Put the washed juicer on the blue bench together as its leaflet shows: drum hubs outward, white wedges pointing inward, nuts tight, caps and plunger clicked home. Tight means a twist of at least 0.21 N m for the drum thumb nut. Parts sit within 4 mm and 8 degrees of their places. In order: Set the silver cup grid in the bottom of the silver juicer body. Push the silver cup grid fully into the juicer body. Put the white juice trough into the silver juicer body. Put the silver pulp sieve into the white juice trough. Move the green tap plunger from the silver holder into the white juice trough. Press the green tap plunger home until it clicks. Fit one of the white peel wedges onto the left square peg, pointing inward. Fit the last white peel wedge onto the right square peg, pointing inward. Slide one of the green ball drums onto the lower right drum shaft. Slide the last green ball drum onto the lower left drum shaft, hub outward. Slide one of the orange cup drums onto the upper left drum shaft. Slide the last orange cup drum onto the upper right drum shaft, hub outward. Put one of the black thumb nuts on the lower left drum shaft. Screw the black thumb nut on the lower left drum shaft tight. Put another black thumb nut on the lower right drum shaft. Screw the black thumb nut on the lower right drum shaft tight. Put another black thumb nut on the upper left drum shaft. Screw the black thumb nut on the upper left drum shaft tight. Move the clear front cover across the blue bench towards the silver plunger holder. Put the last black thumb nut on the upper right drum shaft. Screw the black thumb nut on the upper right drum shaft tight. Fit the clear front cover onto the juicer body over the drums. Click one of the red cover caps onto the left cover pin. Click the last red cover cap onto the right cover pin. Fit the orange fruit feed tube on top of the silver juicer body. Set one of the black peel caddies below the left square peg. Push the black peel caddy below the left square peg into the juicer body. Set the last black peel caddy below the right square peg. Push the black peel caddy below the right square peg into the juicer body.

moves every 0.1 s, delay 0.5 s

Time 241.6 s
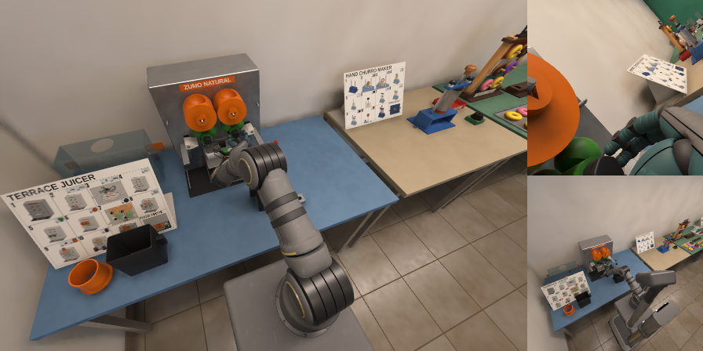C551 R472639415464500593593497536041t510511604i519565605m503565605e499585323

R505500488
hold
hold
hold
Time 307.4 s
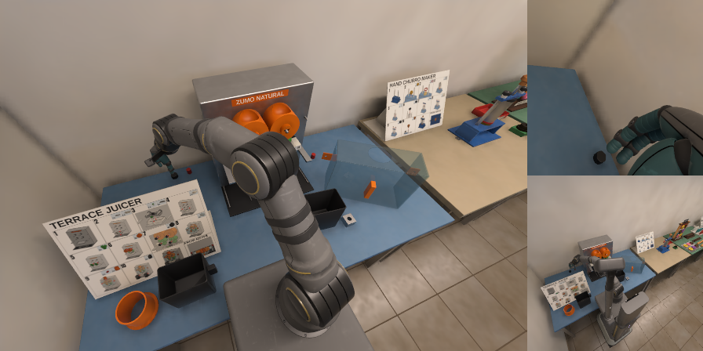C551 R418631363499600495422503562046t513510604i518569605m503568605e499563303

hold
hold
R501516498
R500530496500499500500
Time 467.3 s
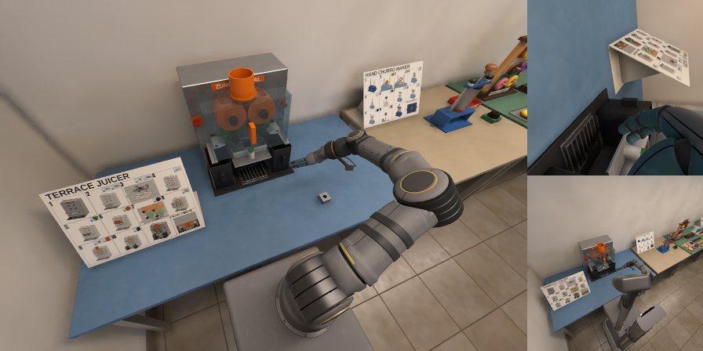C551 R541652389479579558406501465081t513484600i518595601m504596602e575583302

hold
hold
hold
hold
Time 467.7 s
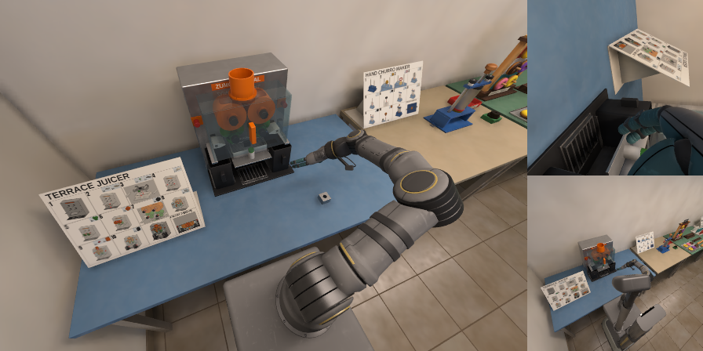C551 R541652389479579558406501465081t513484600i518595601m504596602e575583302

done
